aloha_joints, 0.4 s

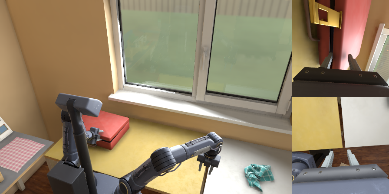R joints -65 -15 -99 84 -26 85 -36, 279 -542 203, 0 10 -100, 1 -100 -10, 44. L joints 107 -29 92 148 -34 -33 118, 410 226 109, 80 -2 -60, 60 -2 80, 50. Torso joints 419. Base. Camera -674 -630 1245, 78 35 -52, 39 -92 -3
[1.875, -0.510, 1.606, 2.580, -0.598, -0.576, 2.065, 0.45, -1.134, -0.254, -1.735, 1.468, -0.455, 1.481, -0.625, 0.40, 0.419, 0.000, 0.000, 0.000]

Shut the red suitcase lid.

[1.883, -0.513, 1.611, 2.583, -0.596, -0.582, 2.064, 0.45, -1.136, -0.255, -1.736, 1.468, -0.455, 1.482, -0.624, 0.40, 0.419, 0.000, 0.000, 0.000]
